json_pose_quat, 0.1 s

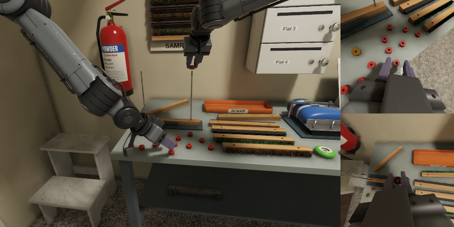R 236 -122 286, 65 18 -74, 26 -97 0, 21. L -2 -49 55, 47 -47 -74, -71 -71 0, 36. Base. Camera -514 -140 402, 90 14 -41, 14 -99 -3
{"right": {"position": [0.236, -0.122, 0.286], "rotation": [0.048, -0.925, -0.122, -0.356], "gripper": 0.021}, "left": {"position": [-0.002, -0.049, 0.055], "rotation": [0.138, 0.862, -0.357, 0.331], "gripper": 0.036}, "base": [0.000, 0.000, 0.000]}

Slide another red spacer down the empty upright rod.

{"right": {"gripper": 0.012}, "left": {"position": [-0.001, -0.051, 0.052], "rotation": [0.138, 0.863, -0.357, 0.331]}}
